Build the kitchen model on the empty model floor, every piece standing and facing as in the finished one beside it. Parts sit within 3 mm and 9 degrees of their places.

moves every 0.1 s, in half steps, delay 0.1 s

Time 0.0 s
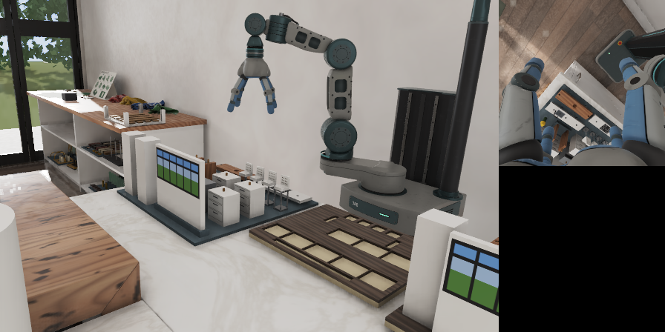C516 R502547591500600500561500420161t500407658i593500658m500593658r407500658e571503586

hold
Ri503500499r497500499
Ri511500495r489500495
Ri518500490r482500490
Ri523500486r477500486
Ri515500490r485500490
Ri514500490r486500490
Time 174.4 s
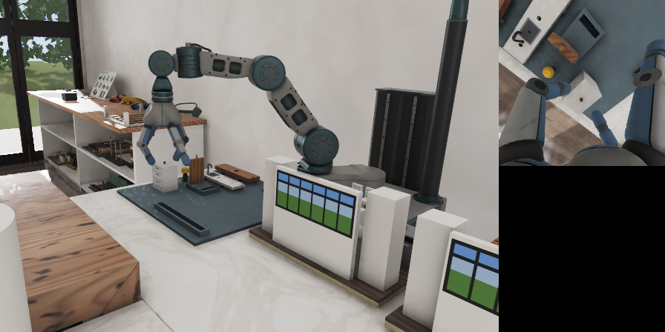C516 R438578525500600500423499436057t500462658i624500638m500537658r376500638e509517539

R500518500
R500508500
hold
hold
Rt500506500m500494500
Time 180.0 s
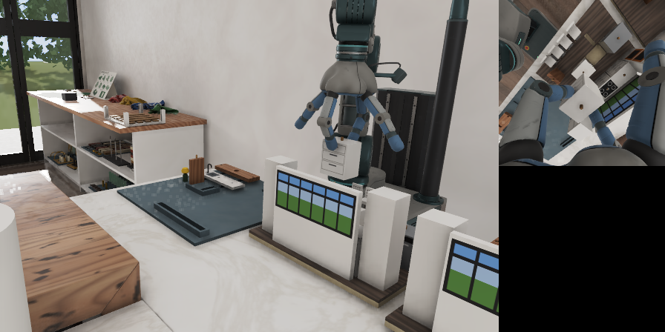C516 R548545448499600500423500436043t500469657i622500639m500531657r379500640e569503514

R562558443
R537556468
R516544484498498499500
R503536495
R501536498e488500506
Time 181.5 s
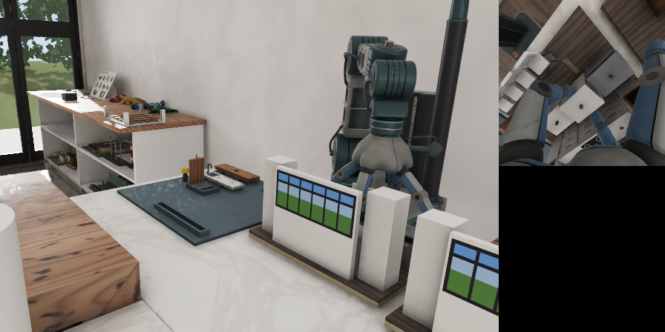C516 R562578435500600500424500435043t500469657i622500639m500531657r379500640e570503507

hold
R500500500
R502502501
R502506501
R502506501
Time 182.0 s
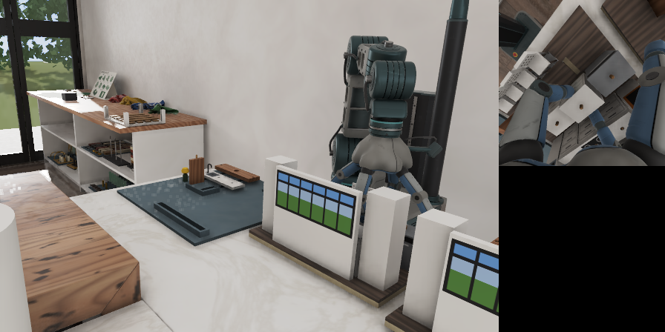C516 R563579435500600500424500435043t500469657i622500639m500531657r379500640e570503507

R500508500
R500508500
R500508500500502500500
R500506500
hold
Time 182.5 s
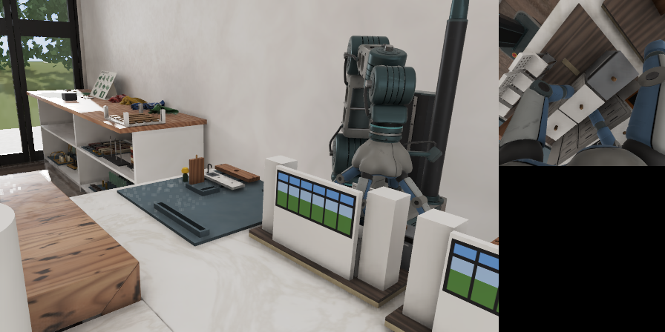C516 R563581435500600500423500436043t500469657i622500639m500531657r379500640e570503506

hold
Rt500509497i504500497m500485494r496500496
R500502500t500504499i502500498m500493498r498500498
Rt500499500i499500501m500501500r501500501
Rt500498500m500503500r502500502
Rt500496500m500504500
Rt500494500m500506500
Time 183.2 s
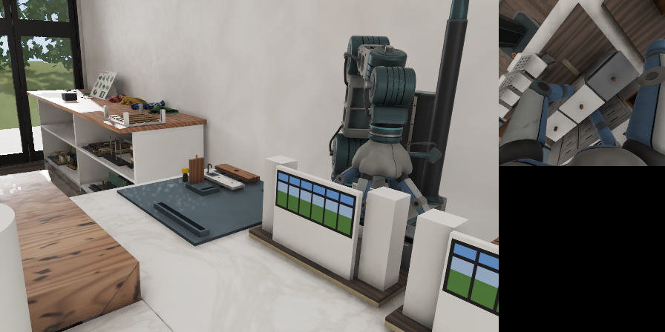C516 R563581435500600500423500436046t500467658i623500639m500532658r378500639e570503506

Ri501500499r499500499
Rt500498500m500503500r498500499
hold
R500494500
R499486502
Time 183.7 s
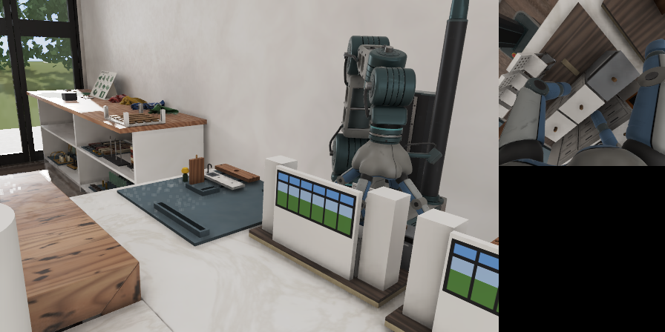C516 R563581435500600500423500436057t500462658i623500638m500538658r377500639e570503506

R499476502
R500470500
R501472498
R500480500
R499488502
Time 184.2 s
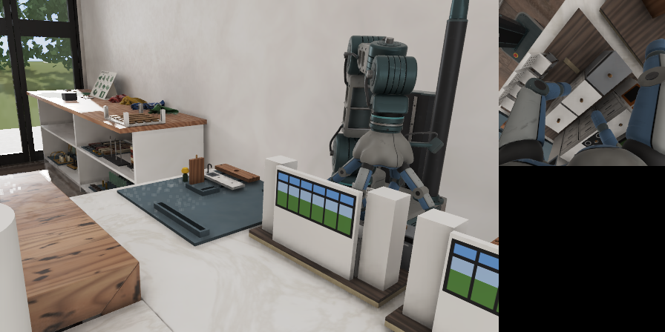C516 R563576435500600500423500436057t500462658i624500638m500538658r376500638e571503507

hold
R500498500
hold
Rt500501500m500498500
R495494507500498500500t500512500m500487500
R486486520500494500500t500512500r500500499
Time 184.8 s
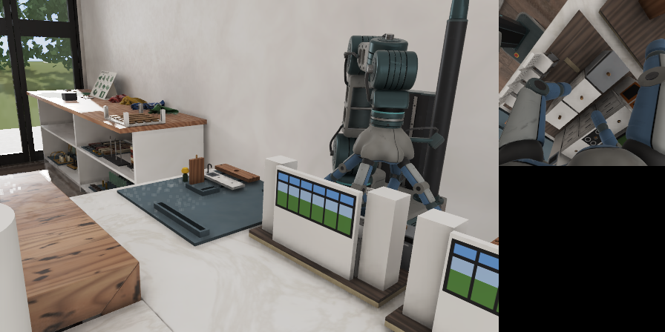C516 R563574436500600500423500436055t500463658i624500638m500537658r376500639e571503507

R472480544500488500500t500513500m500487500
R454480568500482500500t500502499m500496499
R443482584500474500500t500505498i498500502m500492497r501500501
R437484593500470500500t500502499i501500500m500497499r500500499
R436488594502466501500t500506498i498500502m500492497r501500501
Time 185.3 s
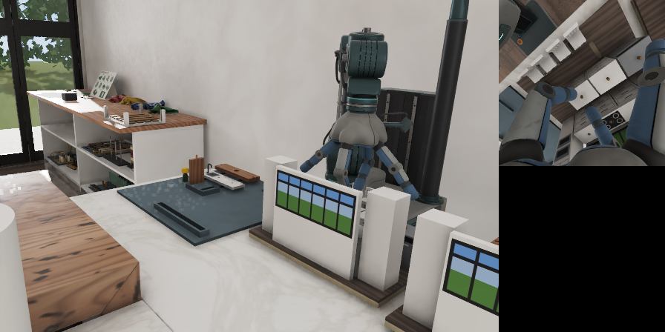C516 R554570449500600499433499426029t500475657i623500638m500523657r376500638e568503520

R433490592502464501500t500508497i494500505m500489495r505500505
R431492588503464500500t500502501i501500499m500500501r499500499
R427494583503462500500t500498501i501500499m500501501r500500499
R426496577502462501500t500495503i504500497m500507504r497500497
R424498573502462501500t500501500i501500500m500498500r500500499
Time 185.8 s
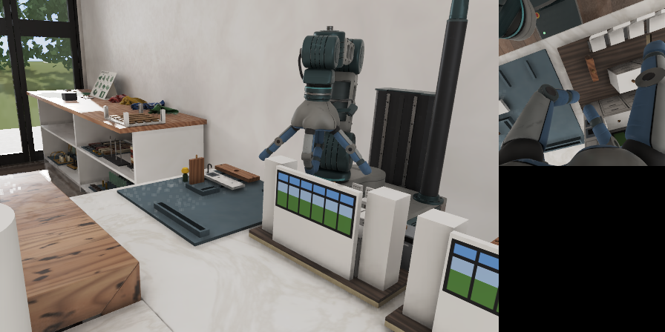C516 R534567474500600499464499407018t500480656i622500639m500517655r378500639e565504539

R423500568502462501500t500498501i501500499m500503502r499500499
R419502563502462501500t500503499i499500501m500496499r501500501
R419504560502460501500t500499501i501500499m500502501r499500499
R418506557502460501500t500503499i499500500m500496498r501500501
R416506556500462500500t500500501i501500499m500503501r499500499
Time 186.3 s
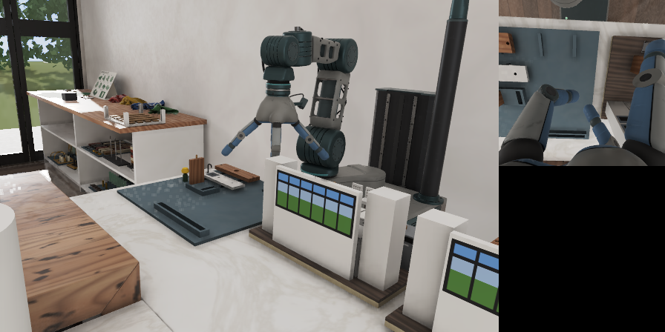C516 R515567490500600499496499400018t500480657i623500639m500517656r377500639e560504547

R414506557500462500500m500502501
R410504559500462503500t500499501
R410502561500462503500
R409502563502462501500
R407500566502464501500
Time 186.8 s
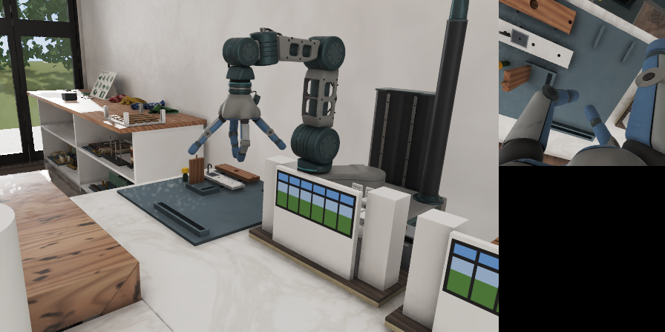C516 R489568508500600500534499406020t500480658i624500638m500519657r376500638e551503548

R408500568500466503500
R413498568499468502500
R421500560499474502500
R433504550500480503500
R450508536500486503500
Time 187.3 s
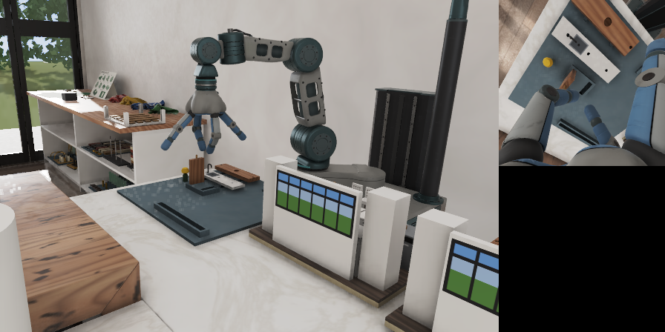C516 R467568525501600499559499420020t500480658i624500638m500519657r376500638e535504550

R469512523502492501500
R485510511
hold
R500500500499500502500
hold
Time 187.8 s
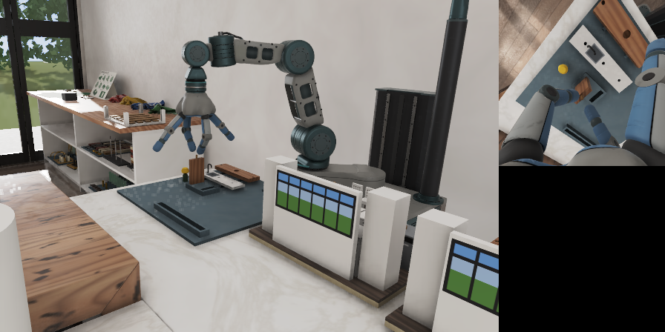C516 R461570530500600500564500423020t500480658i624500638m500519657r376500638e530506551

hold
R501502498
R501510498
R500520500500498500500
R500530500
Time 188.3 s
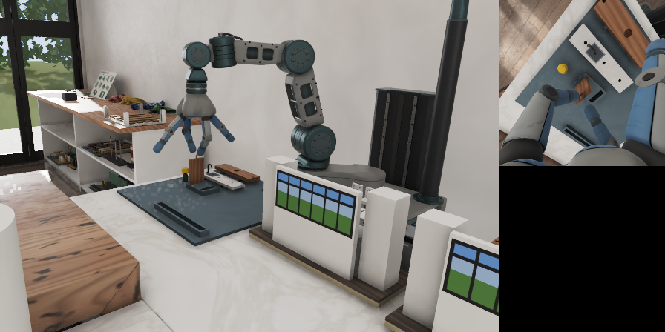C516 R461571530500600500564500423020t500480658i624500638m500519657r376500638e530506551

R500536500
R501532498
R501522498
R500510500
hold
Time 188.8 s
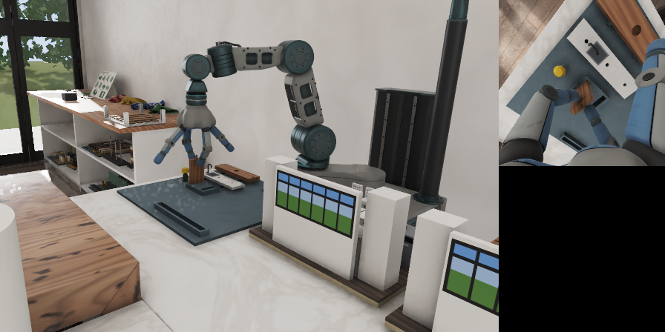C516 R461579530500600500565500424020t500480658i624500638m500519657r376500638e529506551

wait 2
Rt500505500m500495500
hold
Rt500506500
Rt500506500m500495500
Rt500506500m500495500
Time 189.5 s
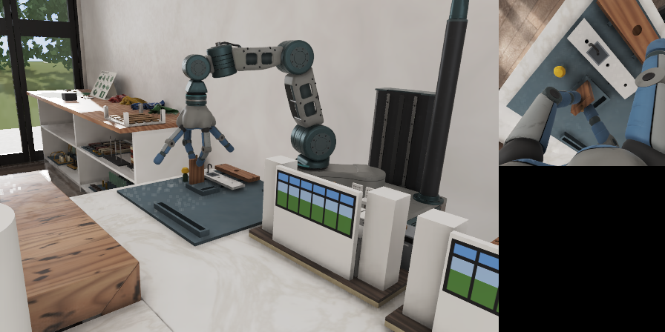C516 R461579530500600500564500424012t500485658i624500638m500516657r376500638e529506551

Rt500502498i499500501m500496498r500500501
Rt500505496i496500504m500490494r502500502
Rt500508494i493500506m500484490r506500505
R500498500t500509494r507500506
R500488500t500510495i493500505r507500505
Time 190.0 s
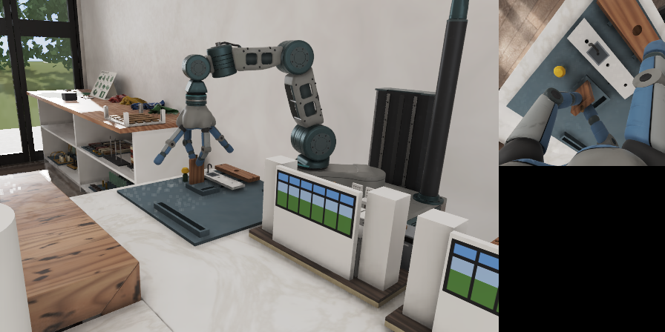C516 R461579530500600500564500424008t500487657i622500640m500514657r377500639e529506551

R501474498i493500505r507500505
R513462492i493500505r507500505
R530454482i493500505r507500505
R554454465i493500505r507500505
R575458453501500498500i493500504r507500504
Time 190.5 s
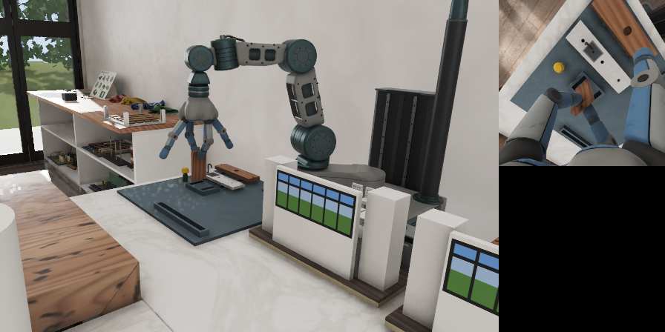C516 R464572528500600499564500424007t500488657i611500648m500513657r389500648e532505551

R586462443i493500504r507500504
R589462440i494500503r508500504
R589460440i494500503
R587456439i495500503r506500503
R585456438
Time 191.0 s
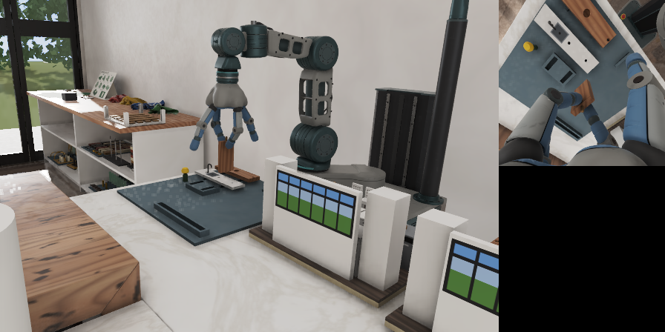C516 R485561514499600500564500424007t500488657i602500654m500513657r399500654e547503550

R584460437e526502498
R586470433
R587478432
R590484429
R591488427
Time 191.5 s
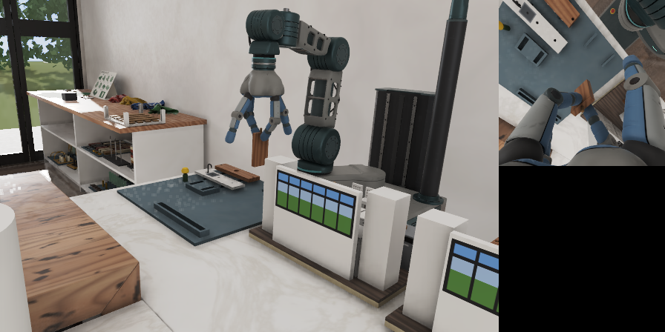C516 R508552497499600500564500423007t500488657i598500656m500513657r402500655e555503549

R590492429
R590494429
R591496427
R589496426
R588496427
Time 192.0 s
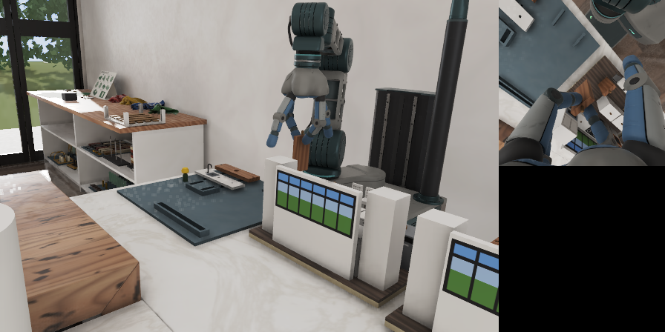C516 R532550478500600500564500423007t500488657i598500656m500513657r402500655e558503542

R590496429
R590496429
R588498427
R587502429
R587510429
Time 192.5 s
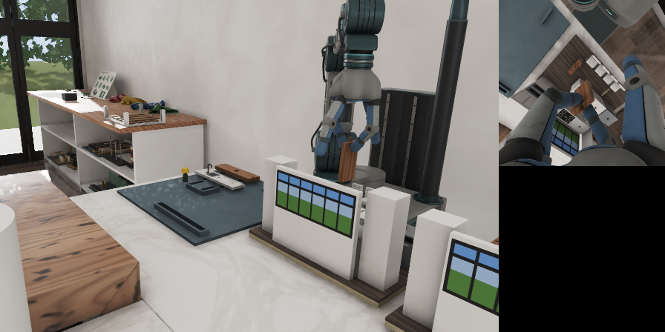C516 R555549459500600500564500423007t500488657i598500656m500513657r402500655e561503528

R583526431
R574544437
R550554457
R526560474e497502483
R510564485e490502490
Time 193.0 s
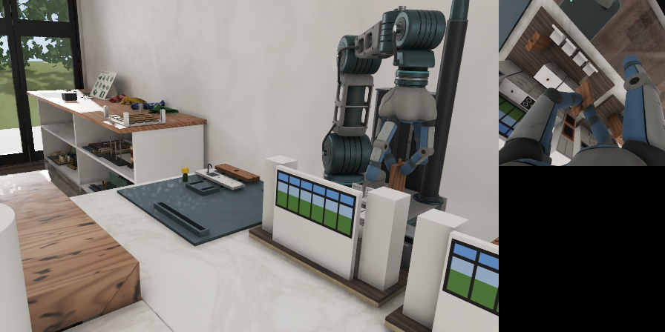C516 R575557442500600501564501423007t500488657i598500656m500513657r402500655e567503513

R500566493e490502498
R496564499
R493550503
R493532503
R497516500
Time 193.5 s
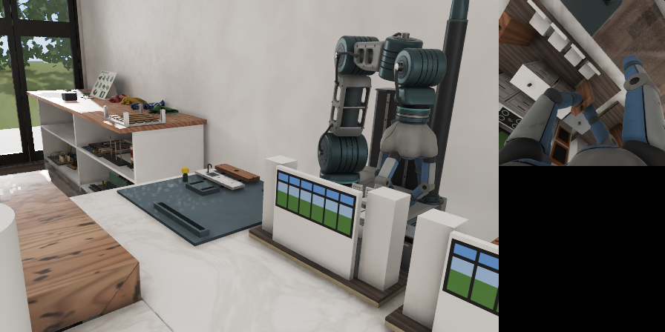C516 R576574440500600500564500424007t500488657i598500656m500513657r402500655e565503511

hold
hold
hold
R500500500
R499504502
R499508502
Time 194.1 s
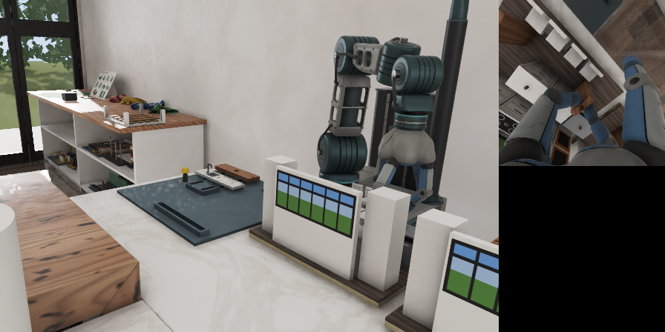C516 R576576440500600500564500424007t500488657i598500656m500513657r402500655e565503511

R500510500
R500510500
R500508500
R500506500
R500504500
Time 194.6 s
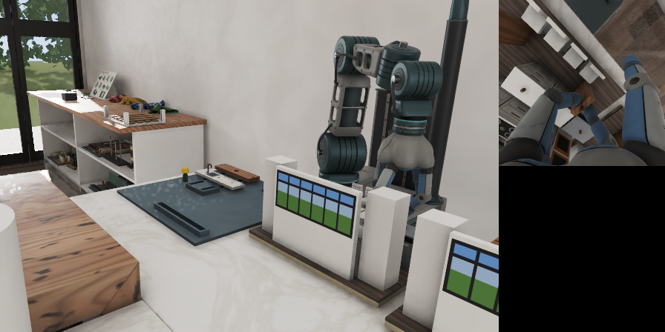C516 R576578440500600500564500424007t500488657i598500656m500513657r402500655e565503511

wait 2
Rt500507497i501500499m500489494
Rt500502499i501500500m500496498
Rt500499500i500500501m500501500
Rt500497500i499500500m500503500
R500502500t500495500i499500500m500505500
